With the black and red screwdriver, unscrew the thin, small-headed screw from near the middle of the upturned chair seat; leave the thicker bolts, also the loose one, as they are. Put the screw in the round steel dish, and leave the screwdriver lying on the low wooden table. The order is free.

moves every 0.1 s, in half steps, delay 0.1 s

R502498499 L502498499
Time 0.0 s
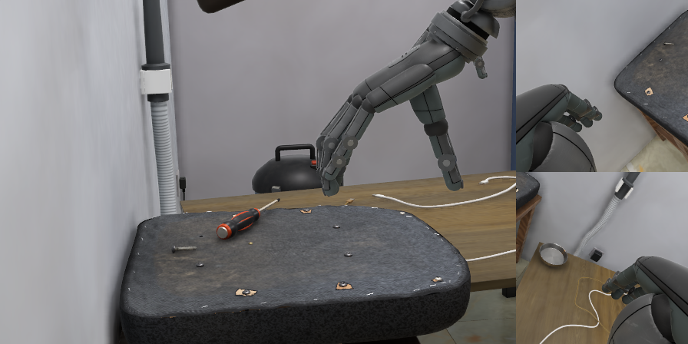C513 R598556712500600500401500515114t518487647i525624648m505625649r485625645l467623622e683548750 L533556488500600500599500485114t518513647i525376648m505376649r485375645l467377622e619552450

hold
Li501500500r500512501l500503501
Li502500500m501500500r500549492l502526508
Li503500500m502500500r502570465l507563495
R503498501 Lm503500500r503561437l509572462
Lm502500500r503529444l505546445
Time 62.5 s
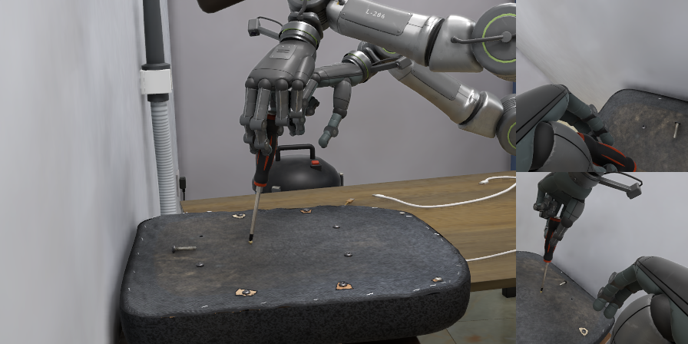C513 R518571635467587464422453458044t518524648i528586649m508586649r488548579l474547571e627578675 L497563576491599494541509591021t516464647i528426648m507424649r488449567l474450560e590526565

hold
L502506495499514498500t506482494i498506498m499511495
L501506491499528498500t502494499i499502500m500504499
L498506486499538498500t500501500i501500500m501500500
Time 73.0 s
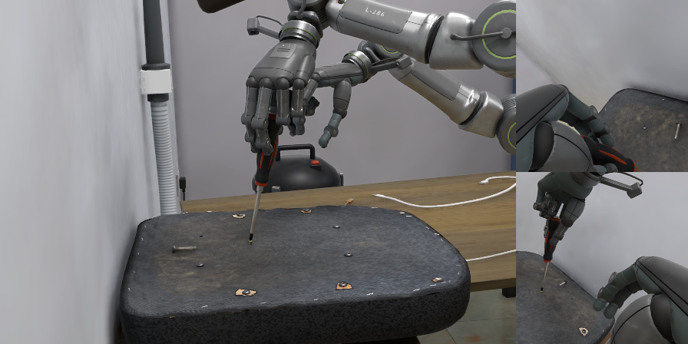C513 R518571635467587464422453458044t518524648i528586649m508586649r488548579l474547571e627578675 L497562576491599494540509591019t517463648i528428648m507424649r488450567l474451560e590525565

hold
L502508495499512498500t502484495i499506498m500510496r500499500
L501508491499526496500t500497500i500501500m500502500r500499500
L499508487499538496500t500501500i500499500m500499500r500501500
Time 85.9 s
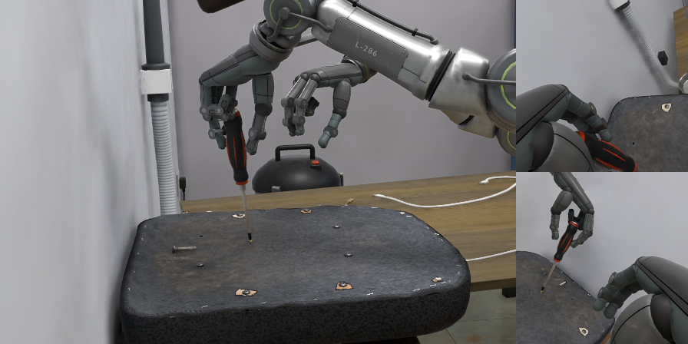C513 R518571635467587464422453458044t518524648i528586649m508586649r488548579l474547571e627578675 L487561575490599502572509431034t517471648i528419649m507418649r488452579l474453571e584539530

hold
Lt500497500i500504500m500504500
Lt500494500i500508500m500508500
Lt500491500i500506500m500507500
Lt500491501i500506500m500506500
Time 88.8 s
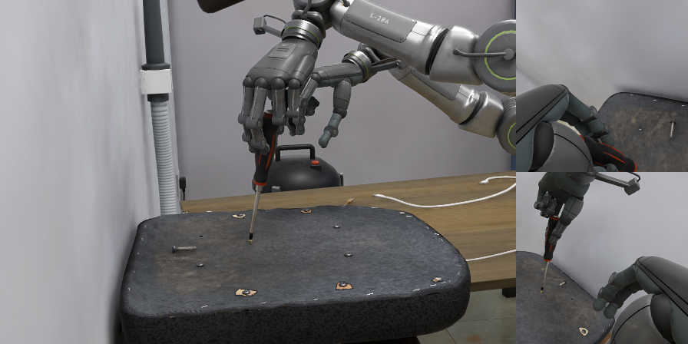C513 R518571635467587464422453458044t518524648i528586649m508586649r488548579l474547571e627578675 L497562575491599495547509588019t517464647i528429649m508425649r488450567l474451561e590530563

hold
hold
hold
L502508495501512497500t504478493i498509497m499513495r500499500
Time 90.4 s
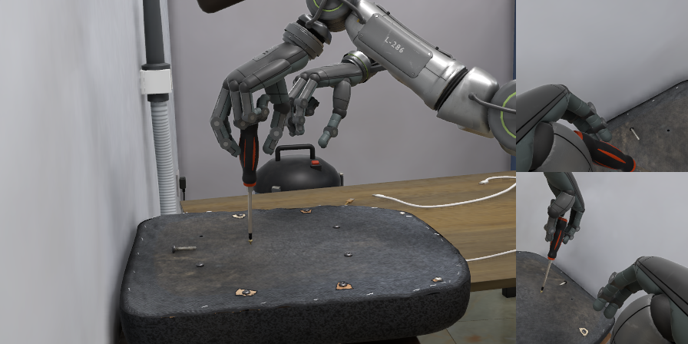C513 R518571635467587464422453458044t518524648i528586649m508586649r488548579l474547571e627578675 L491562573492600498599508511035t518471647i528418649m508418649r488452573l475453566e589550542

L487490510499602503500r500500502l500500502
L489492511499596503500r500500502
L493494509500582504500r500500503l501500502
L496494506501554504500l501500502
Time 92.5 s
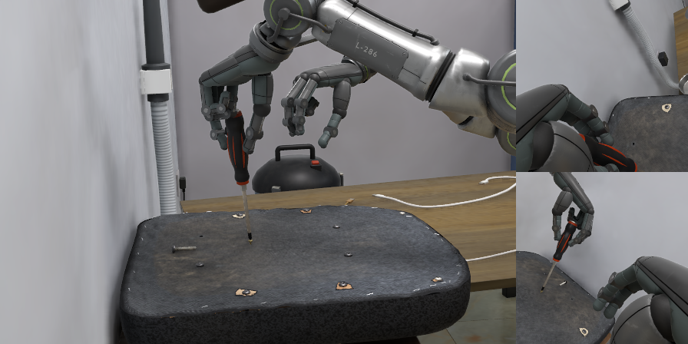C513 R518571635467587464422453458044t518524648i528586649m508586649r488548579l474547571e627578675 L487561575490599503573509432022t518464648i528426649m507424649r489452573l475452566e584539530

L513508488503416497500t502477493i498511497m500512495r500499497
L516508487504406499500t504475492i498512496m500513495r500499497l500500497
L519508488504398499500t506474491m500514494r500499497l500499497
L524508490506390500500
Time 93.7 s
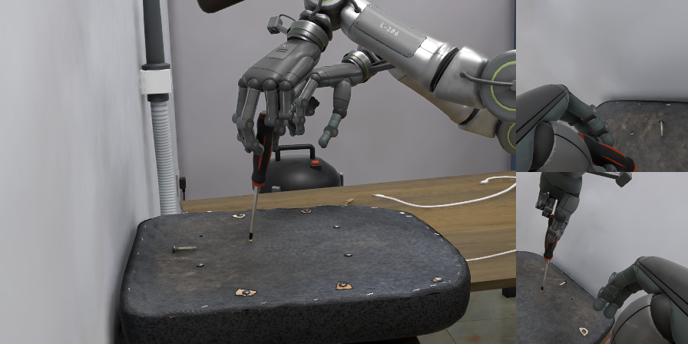C513 R518571635467587464422453458044t518524648i528586649m508586649r488548579l474547571e627578675 L496562574490599497564509576020t516464648i529427648m508424649r488449567l474450561e591541557

L510508509499458498500
L510508504500464500500t509474491i497512496
hold
hold
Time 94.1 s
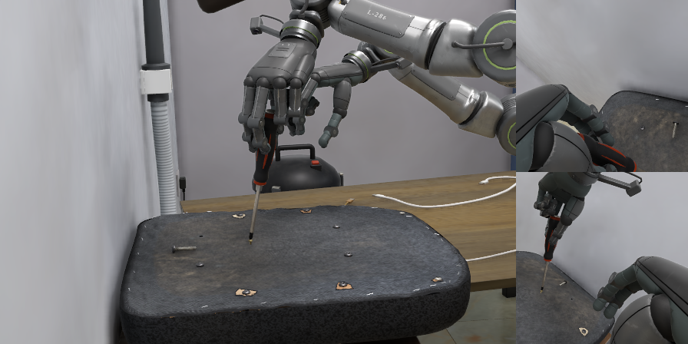C513 R518571635467587464422453458044t518524648i528586649m508586649r488548579l474547571e627578675 L497562576492599494544509590020t516464648i529427648m508424649r488449567l474450561e590527564

hold
hold
L502508495499512498500t505486496i498506498m499507497
L501506491499526498500t499500500i500501500m500501500
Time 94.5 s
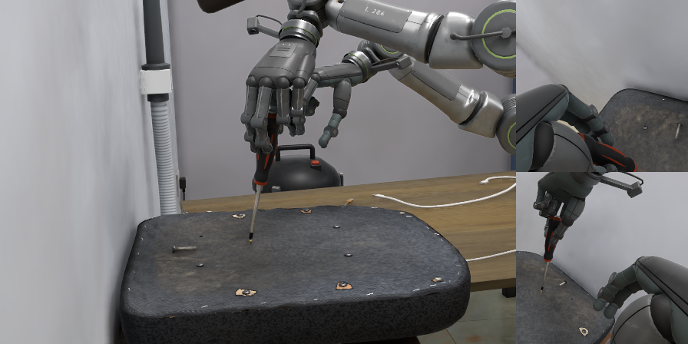C513 R518571635467587464422453458044t518524648i528586649m508586649r488548579l474547571e627578675 L498562576491599494540509591021t516464648i529427649m508424649r488449567l474450561e590525565

L497508486499536498500t500501500i500499500m500499500
L496506484499540498500
L497504486499542498500t501500500i500499500m500499500
L497498486499542498500t501501500i500499500m500498500
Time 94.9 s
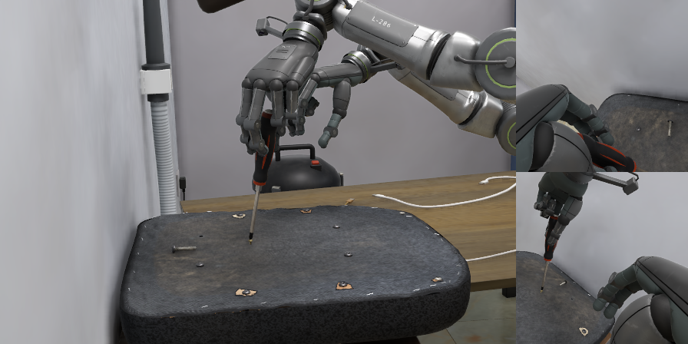C513 R518571635468587464422453458044t518524648i528586649m508586649r488548579l474547571e627578675 L497563575492600495556509582024t516466648i529425649m507423649r488449567l474450561e590536560

L491496489497560499500t500505500i500495500m500494500r500500501
L482494488497582497500t501505500i500494500m500495500r500501502l500500503
L477494490495604498500m500498500r500503507l501502506
L474490493495614498500t501501500r500502505l501503507
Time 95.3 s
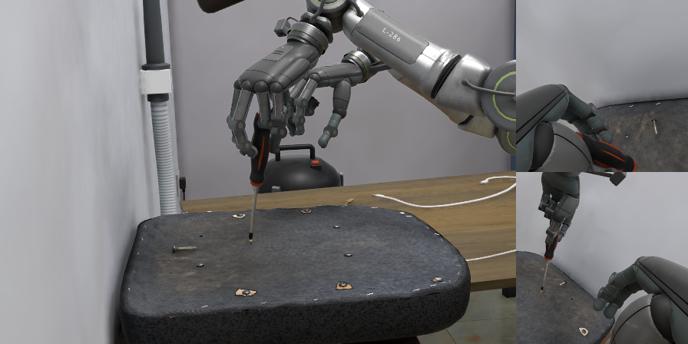C513 R518571635467587464422453458044t518524648i528586649m508586649r488548579l474547571e627578675 L495563573492600497581508558032t517470648i529421649m507418649r488449567l474450561e591546553

L474490500496616500500r500503505l500502504
L478488505496614501500r500501505l500500502
L481490507496608501500i499500500r500500505l500500502
L487492510497602503500
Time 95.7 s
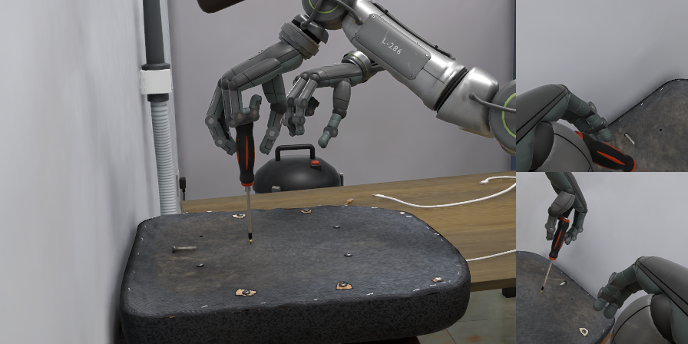C513 R518571635467587464422453458044t518524648i528586649m508586649r488548579l474547571e627578675 L490562573492600498599508493035t517471648i529418649m507418649r489453574l474453568e588549539

L489492511499596503500r500500502
L493494509501582504500l501500501
L496494506501554504500
L501496502l501501501
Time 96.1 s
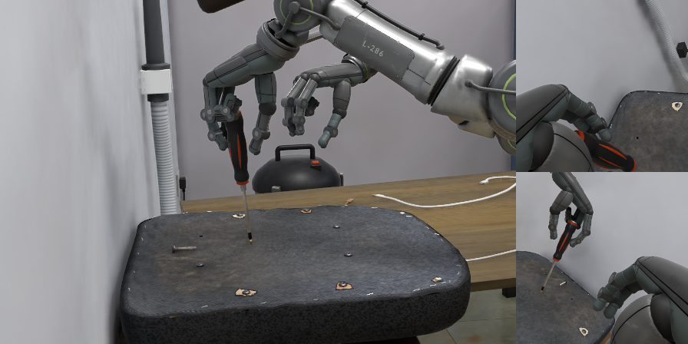C513 R518571635467587464422453458044t518524648i528586649m508586649r488548579l474547571e627578675 L487561575491600500579508439035t517471648i528418649m507419649r489452578l474453570e585541531

Ll500501501
L504496500502500499500
hold
Lt500498500i500501500m500502500
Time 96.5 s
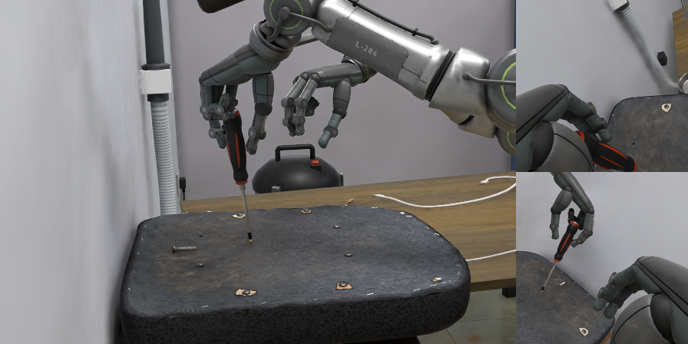C513 R518571635467587464422453458044t518524648i528586649m508586649r488548579l474547571e627578675 L487561575490599502571509431035t517471648i528418649m507419649r489453578l475454571e584539530

L502498499t500494500i500505500m500506500
Lt500491500i500508500m500509500
Lt500491500i500510500m500505500
Lt500501500i500504500m500500499
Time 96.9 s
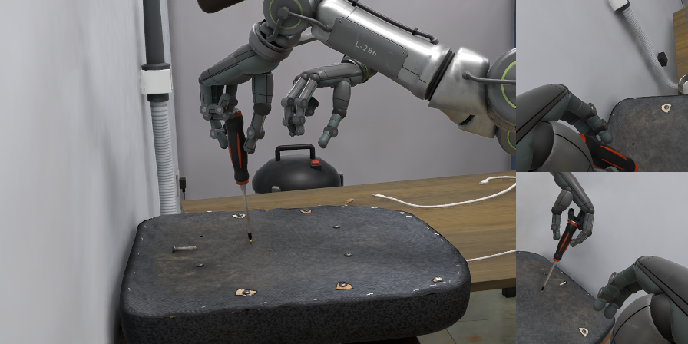C513 R518571635467587464422453458044t518524648i528586649m508586649r488548579l474547571e627578675 L487561575490599503572509431025t517466648i528423649m507423649r489453578l474454571e584539530

Lt500498499m500502499
Lt501488496i499503498m500508497r500499498l500500499
Lt502477493i499508497m499512496r500500496l501500497
Lt503472490i498511496m499514494
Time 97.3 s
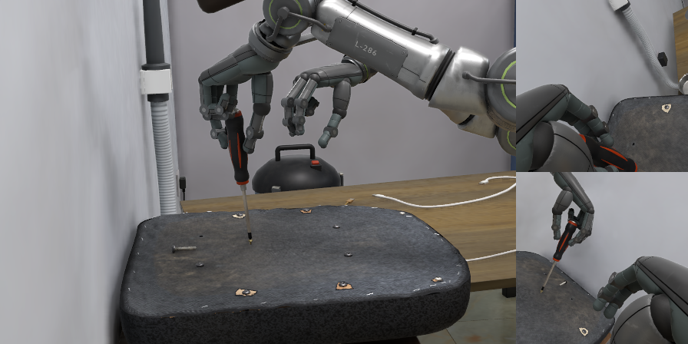C513 R518571635467587464422453458044t518524648i528586649m508586649r488548579l474547571e627578675 L487561575490599503572509431022t518465648i528426649m508424649r489452578l474454571e584538530

L504500500t503473491m499514495r500500496l501499497
L504504499500490500500i498511497r500500497l501499497
L507506495502464499500t502476492r500500497l501499497
L510508492501436497500t502477492i499510497m500513495r499500497l500499497
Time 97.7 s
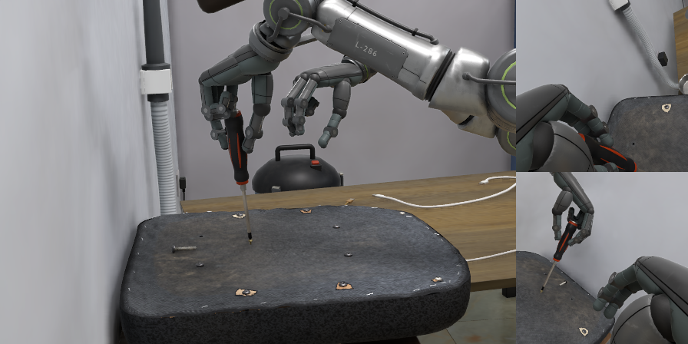C513 R518571635467587464422453458044t518524648i528586649m508586649r488548579l474547571e627578675 L487561575490599503573509432019t518463647i528427648m507425649r489452573l475453567e584539530

L513510490503416497500t503475491i499511496m500514494r499499497l500500497
L517510489504404499500r500499497l500500497
L519510488506398498500i498509497r500499497l500499497
L524510490506390498500t506474491
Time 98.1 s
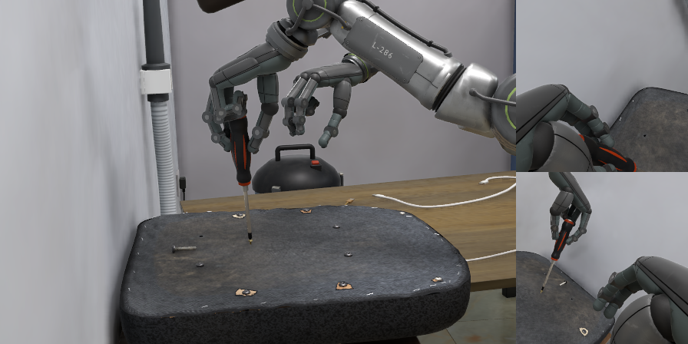C513 R518571635467587464422453458044t518524648i528586649m508586649r488548579l474547571e627578675 L489561574491600501595509469018t515463647i528429648m508425649r488452570l475452563e587548534

L527510493506384500500
L532510500504380500500r500498498l500499499
L533510506503382501500
L530510510501398502500
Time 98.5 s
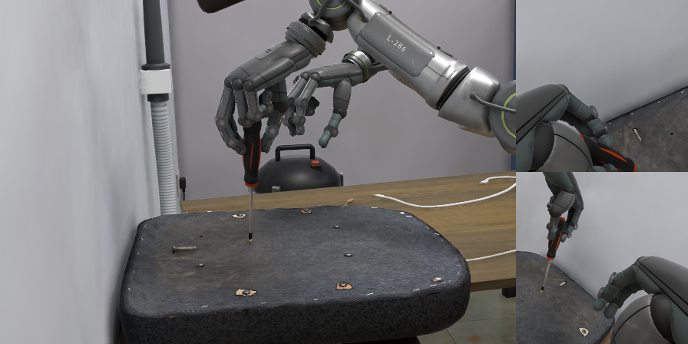C513 R518571635467587464422453458044t518524648i528586649m508586649r488548579l474547571e627578675 L493561572491600500593509535019t515463647i528429648m508425649r488451568l474451561e590550546

L523508510498422501500
L516508509500442500500
L512508508499454498500
L510508509499458498500t507474491r499499499
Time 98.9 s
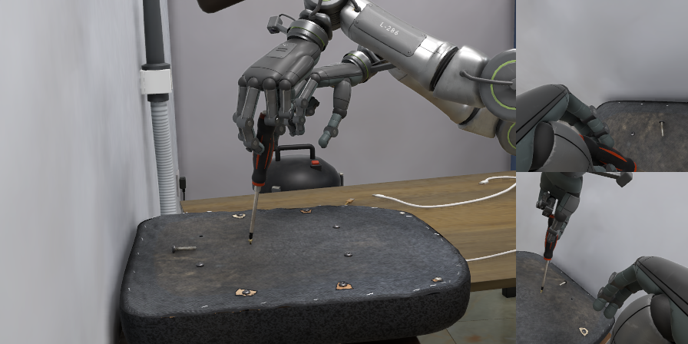C513 R518571635467587464422453458044t518524648i528586649m508586649r488548579l474547571e627578675 L496562574490599497564509576019t516463647i528429648m508425649r488449567l474450560e590540558

L510508509499458498500
L511510506499464498500
hold
hold
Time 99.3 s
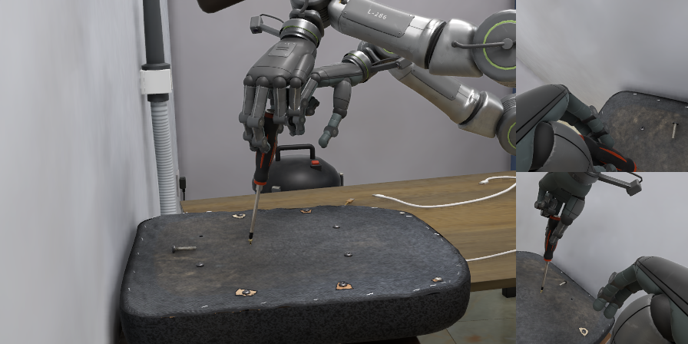C513 R518571635467587464422453458044t518524648i528586649m508586649r488548579l474547571e627578675 L497562576491599494544509590019t516463647i528429648m508425649r488449566l474450560e590527564

hold
hold
L503508492499512498500t506480494i499507498m499511496
L500508489499526498500t502493499i500502500m500504499
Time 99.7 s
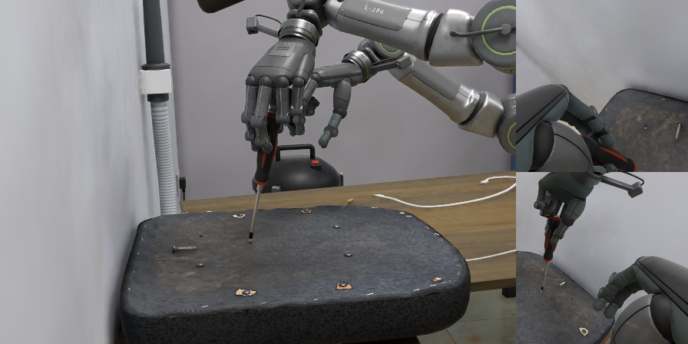C513 R518571635467587464422453458044t518524648i528586649m508586649r488548579l474547571e627578675 L497562576492599494540509591019t516463647i528429648m508425649r488449566l474450560e590524565

L498508486499536498500t500501500i500499500m500499500
L497508486499540498500
L497508486499542498500m500499500
L495504487499542498500t500501500i500499500
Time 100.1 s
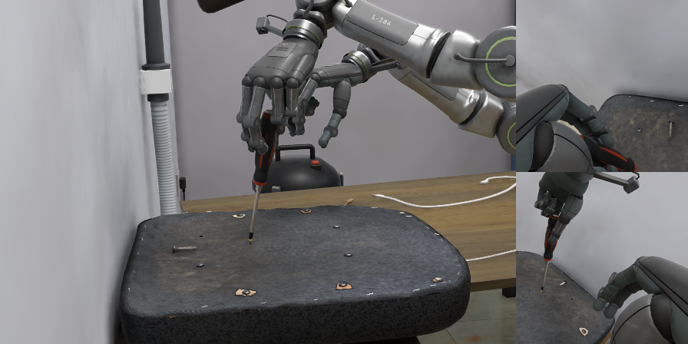C513 R518571635467587464422453458044t518524648i528586649m508586649r488548579l474547571e627578675 L497562575491599495556509582022t516465648i528427648m508423649r488449566l474450560e590536560

L491502489499560498500t499502500i500497500m500497500
L483498490497584497500t499505500i500494500m500494500r500502503l501502502
L477494490495604498500t500505500i499492500m500494500r500502504l500501504
L474490493495614498500i500494501m500498500r500502508l501502507
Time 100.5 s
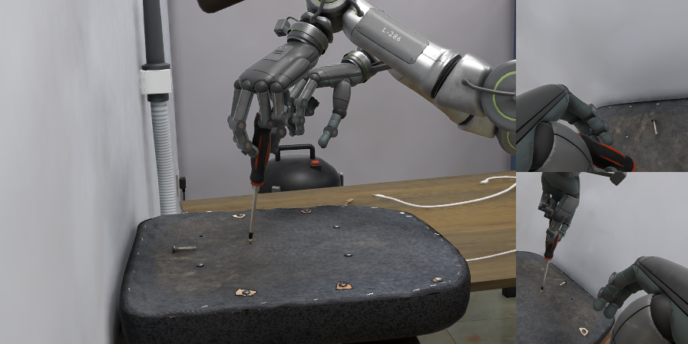C513 R518571635468587464422453458044t518524648i528586649m508586649r488548579l474547571e627578675 L495563573492600497581508558028t516468648i528424648m508420649r488449567l474451561e591546553

L476488499496616500500t501501500i500498501
L478490505496614501500t501499500r500501503l501501503
L481490507496610501500t501499500i500501500r500500502l500500502
L487492510497602503500r500500502l500500502
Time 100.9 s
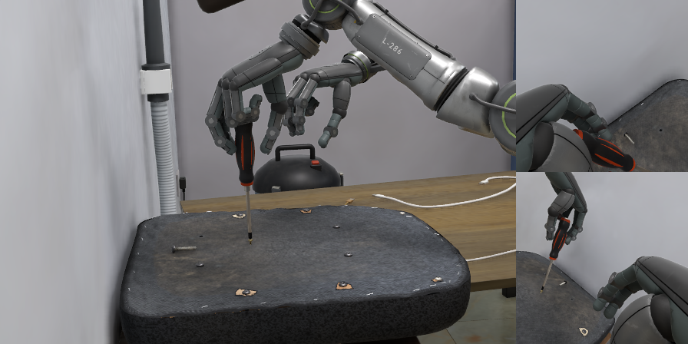C513 R518571635467587464422453458044t518524648i528586649m508586649r488548579l474547571e627578675 L490562573492600498600508494035t517471648i528418649m508418649r488451574l474453567e589549539

L489490511498596505500
L493494509500584504500r500500502l501500502
L496494506501554504500r500500502
L501494502503526501500
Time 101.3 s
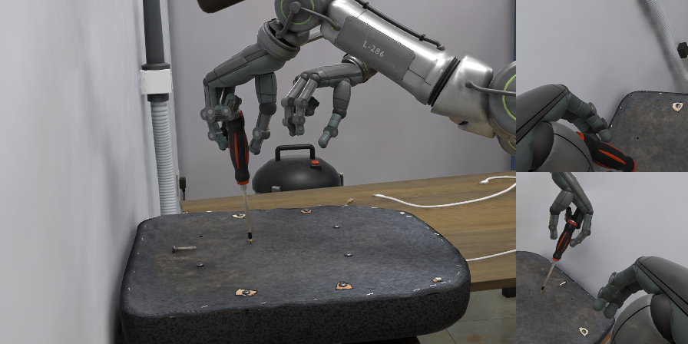C513 R518571635467587464422453458044t518524648i528586649m508586649r488548579l474547571e627578675 L487561575491600500579508439034t518470648i528419649m508418649r488451576l474453569e585541531

Lr500501501l500500501
Lr500501501
hold
L502498499t500498500i500503500m499503500
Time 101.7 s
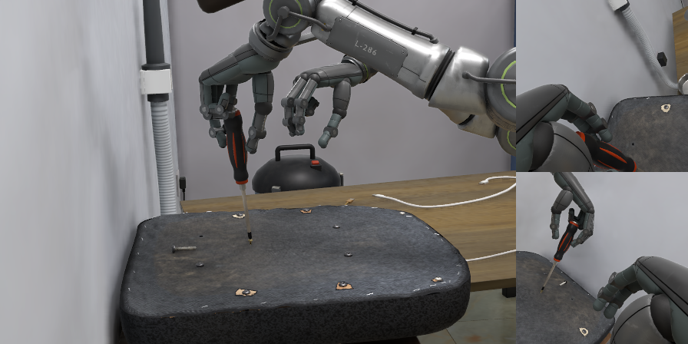C513 R518571635467587464422453458044t518524648i528586649m508586649r488548579l474547571e627578675 L487561576490600503572509431034t518470648i528419649m508418649r488452578l474453571e584538530

Lt500495500i500506500m500506500
Lt500491500m500509500
Lt500491500i500506500m500505500
Lt500501500i500506500m500501500
Lt501494498i499504499m499504498r500500499l501500499
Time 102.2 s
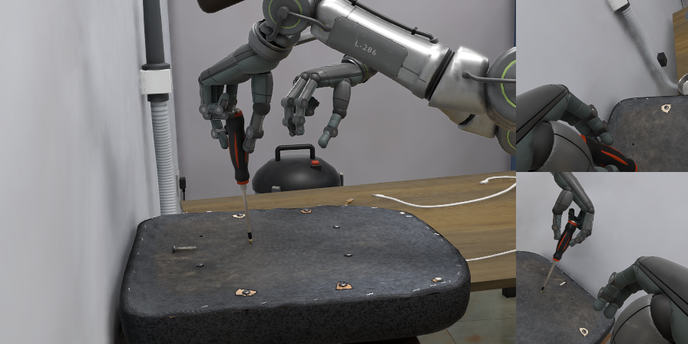C513 R518571635467587464422453458044t518524648i528586649m508586649r488548579l474547571e627578675 L487560576490600503572509431023t518465648i528424650m508424650r488452578l474453571e584538530

Lt502484495i499507497m499510496r500500497l501500497
Lt502477492i498508496m499511495r500500496
Lt502482495i499507498m500509497l501499497
L504500499t501482495i499507498m500510496r500500497l501499497
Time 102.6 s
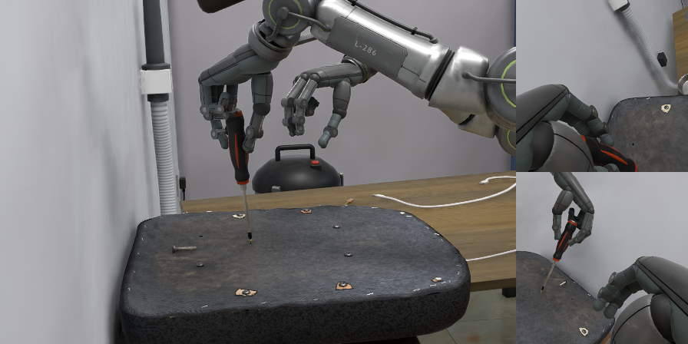C513 R518571635468587464422453458044t518524648i528586649m508586649r488548579l474547571e627578675 L487561575491600503572509431020t518464647i528427649m507425649r488452576l475453569e584538530

L504502499500490500500t500483495r500500497l501499497
L507506495500462500500r500500497l500500497
L510508492502436499500m500511496r500499497l500500497
L513510490504416499500t501479493i498509497m500512495r500499497
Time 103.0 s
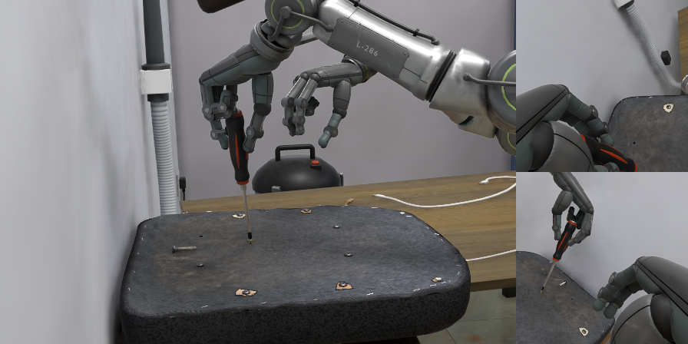C513 R518571635467587464422453458044t518524648i528586649m508586649r488548579l474547571e627578675 L487561575490600502576509436019t518463647i528427649m507425649r488452572l475452565e584540530

L517510489506406498500t502476492i498510497m499514494r500499497l500499497
L519510488506398498500t503475492m499515494r500499497
L524510490506390498500
L528510495506384498500r500499498l500499499
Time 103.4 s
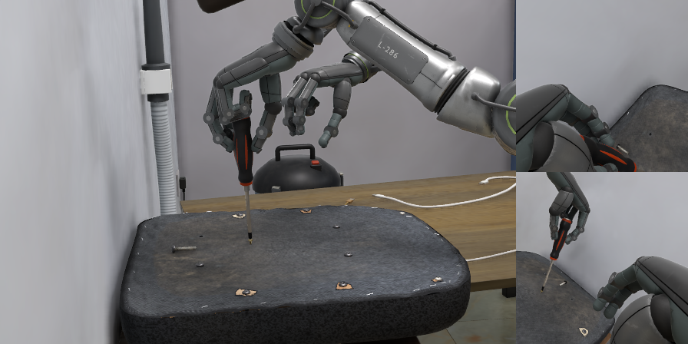C513 R518571635467587464422453458044t518524648i528586649m508586649r488548579l474547571e627578675 L489561573491600501598509483019t517463647i528428648m507424649r488451569l474451562e588549536

L532510500504380500500
L533510506503382501500
L530510510501398502500r499498499
L522508511500422500500
